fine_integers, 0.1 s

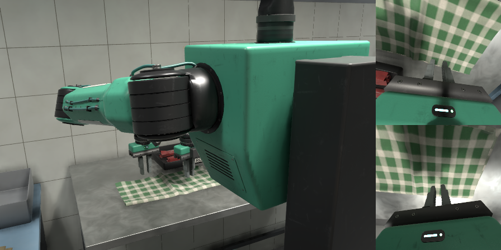R 553 -73 54, -1 0 -100, 18 -98 0, 14. L 677 59 51, 0 -1 -100, -3 100 -1, 20. Base. Camera -440 481 567, 84 -47 -27, -49 -87 -3
55271,-7346,5351,31271,2917,-100,1370,67653,5909,5054,528,-31370,126,1953,0,0,0

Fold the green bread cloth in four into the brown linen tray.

53173,-4034,4996,31386,1277,-116,1370,68358,2841,4682,-156,-31362,123,1953,-6,15,1
